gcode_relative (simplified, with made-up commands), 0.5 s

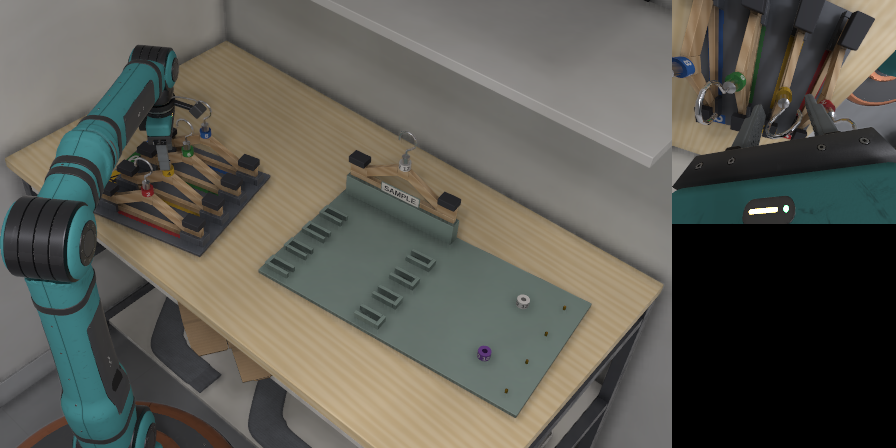R 541 181 148, 1 0 -100, -86 -51 -1, 56. Camera -612 -798 1376, 65 32 -69, 46 -89 3

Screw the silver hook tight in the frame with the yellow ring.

G91 G1 X-0.1 Y0.2 Z0.7 A-0.2 B0.0 C55.0 S56.3
